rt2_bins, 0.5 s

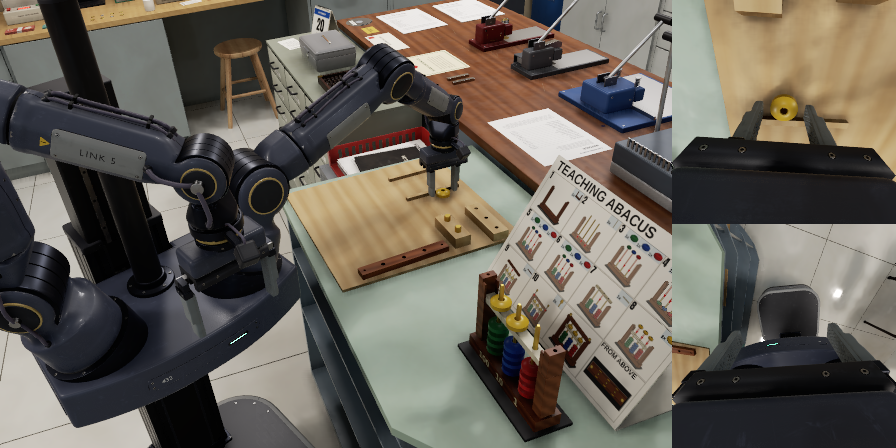R 308 16 1040, 0 0 -100, 0 -100 0, 110. L 14 767 771, 0 0 -100, -36 -93 0, 52. Base. Camera 927 -244 1613, -67 48 -57, 63 77 -9

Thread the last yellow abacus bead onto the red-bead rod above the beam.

0 128 128 128 128 128 128 0 128 128 122 128 127 128 197 128 128 128
